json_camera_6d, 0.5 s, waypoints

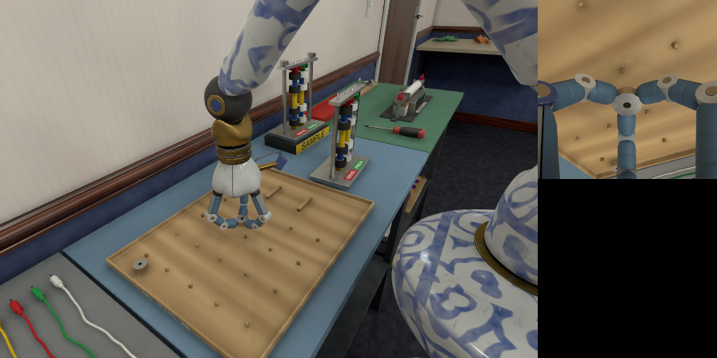R -53 89 605, 4 85 52, -7 52 -85, 20, tips 0 -19 131, 16 9 132, -15 8 132. Base. Camera 1220, -4 -85 -52
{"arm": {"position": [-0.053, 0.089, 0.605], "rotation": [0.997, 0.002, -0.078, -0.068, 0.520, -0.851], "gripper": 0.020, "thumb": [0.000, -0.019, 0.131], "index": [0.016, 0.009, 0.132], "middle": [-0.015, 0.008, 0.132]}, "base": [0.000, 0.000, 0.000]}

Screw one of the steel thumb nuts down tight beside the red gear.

{"arm": {"position": [0.050, -0.080, 0.631], "rotation": [0.987, 0.052, -0.151, -0.156, 0.517, -0.841], "gripper": 0.005, "thumb": [0.000, -0.015, 0.129], "index": [0.007, 0.004, 0.126], "middle": [-0.006, 0.004, 0.127]}, "base": [0.000, 0.000, 0.000]}
